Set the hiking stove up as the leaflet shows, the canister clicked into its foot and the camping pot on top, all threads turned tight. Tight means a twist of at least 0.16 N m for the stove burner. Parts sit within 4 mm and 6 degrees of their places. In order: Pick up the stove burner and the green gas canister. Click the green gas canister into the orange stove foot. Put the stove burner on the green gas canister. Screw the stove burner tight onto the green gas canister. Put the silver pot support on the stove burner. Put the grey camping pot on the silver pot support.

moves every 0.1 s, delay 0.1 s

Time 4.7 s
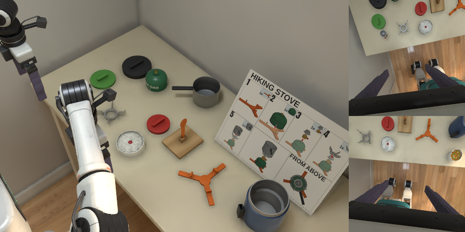C551 R443725391500600500560500420128e461671320 L388718458500600500560500420128e315667458

hold
R500498500 L500498500
R500492500e500492500 L500492500e500492500
R500485500e500484500 L500485500e500484500
R500479500e500480500 L500479500e500480500
R500475500e499479500 L500475500e501479499
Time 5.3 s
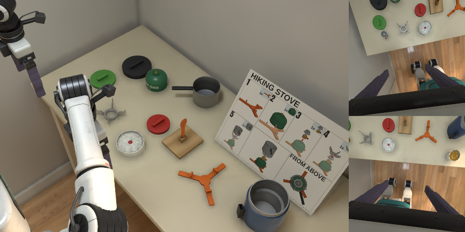C551 R443720391500600500560500420128e461667320 L388713458500600500560500420128e315664458

R500477500e499479500 L500477500e501479499
R500479500e500480500 L500479500e500480499
R500480500e500481500 L500480500e500480500
R500481500e500481500 L500481500e500480500
R500482500e500481500 L500482500e500481500
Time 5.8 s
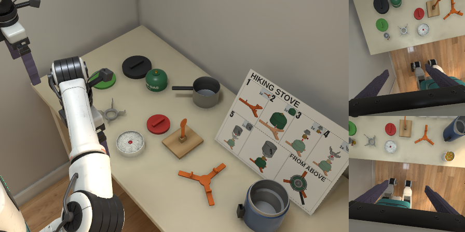C551 R443706391500600500560500420128e461653320 L388700458500600500560500420128e315650458

R500482500e500481500 L500482500e500481500
R500481500e500481500 L500481500e500481500
R500482500e500481500 L500482500e500481501
R500485500e501481500 L500485500e499482502
R500491500e502486499 L500490500e499486502
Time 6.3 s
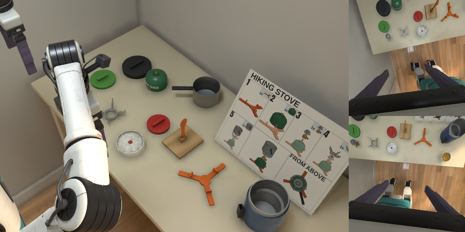C551 R443697391500600500560500420128e461645320 L388690458500600500560500420128e315641458

hold
L500500500
hold
hold
hold
R500499500 B505500503
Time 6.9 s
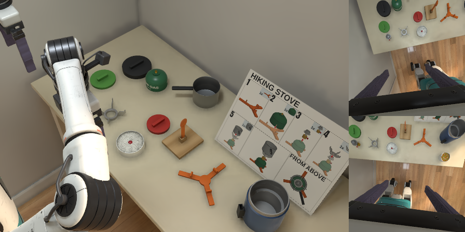C551 R443696391500600500560500420128e461641320 L388689458500600500560500420128e315638458

B516500508
B529500515
B540501521
B550501526
B556502530
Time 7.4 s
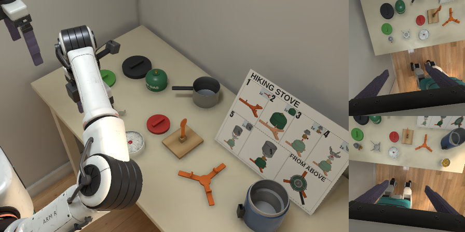C551 R452696405500600500564500424128e477641337 L394689468501600500565500424128e322638466

L500500501 B560502532
B561502532
B559502532
B554501529
B547501525
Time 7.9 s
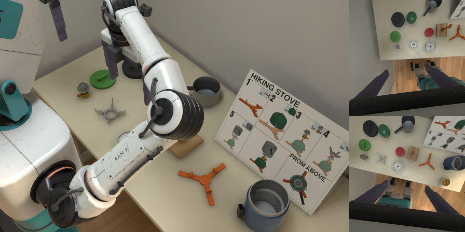C551 R470696438500600500573500432128e503641373 L405689494500600500574500432128e333638482

B538501520
B526501514
B513500508
L499499498
hold
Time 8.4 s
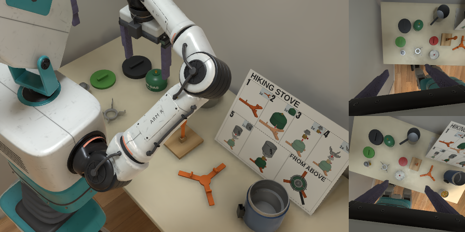C551 R477696454500600500577500436128e511641388 L408689506500600500577499437128e337638489

hold
hold
hold
hold
hold
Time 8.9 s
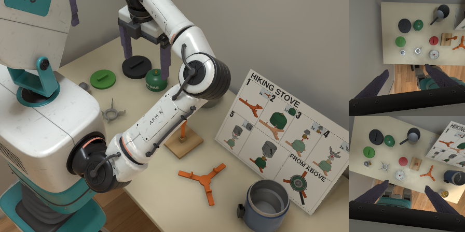C551 R477696453500600500577500436128e511641388 L408689505500600500577500437128e337638488

R507510508502497498500 L502514504500501500460
R515521517505493497500 L503530508500503500460
R521530525507490495500 L503542510500505500460
R523534529509488494500e511515505 L503547511500507500460
R521536531510487494500e511515504 L502549510500508500469
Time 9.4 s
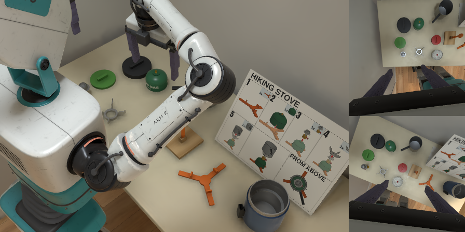C551 R485708463506599510585500448128e516647390 L410706509500600500572500431088e336643494

R518537532510487495500e511517505 L501550509500508500500
R515538533511487495500 L500550509500508500500
R512539534512487495500 L498550509500508499500
R508539534512487496500 L497550508500507499500
R504539534512486497500 L497550507501507500500
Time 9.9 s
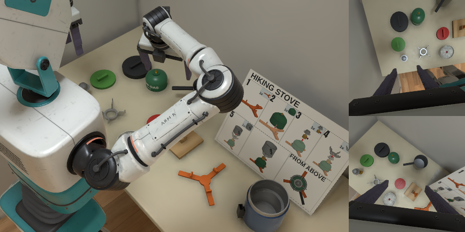C551 R493727480510595530595500469128e521656393 L409732514500600500562500422069e336650500

R502540534512486498500 L498550506501508500500
R498540534512487498500e505524512 L497550506500508500500
R495539534512487498500 L497550505500508499500
R491538535512487499500 L497548504500507499500
R489538534512487500500 L498540503500506500500
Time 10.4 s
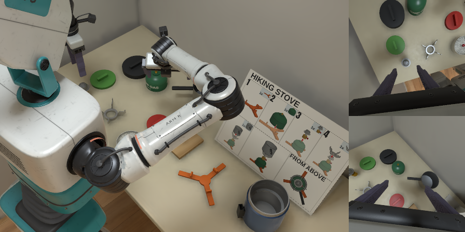C551 R492749499503586551600500494128e524670400 L408760517500600500549500413069e340659508

R487538533513487501500 L500531502501505500500
R485536532513487501500 L499517501
R483534531512487501500 L499505500
R485528526509490502500
R490521520507493502500
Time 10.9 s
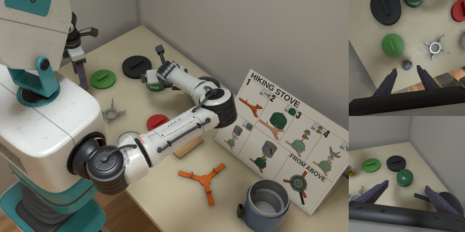C551 R484770516487573567598500519128e524689408 L407771518500600500545500410069e344664511

R496511511
hold
R500499501501500500500
hold
hold
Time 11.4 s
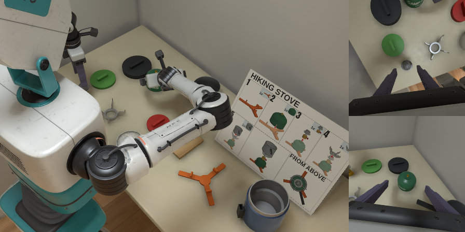C551 R482774520483570570597500524128e522696411 L407771518500600500545500411069e344664511

hold
hold
R499508508 L500512500500500500485
R497516515 L500523501
R495520519 L500527501
R495519519 L500523500
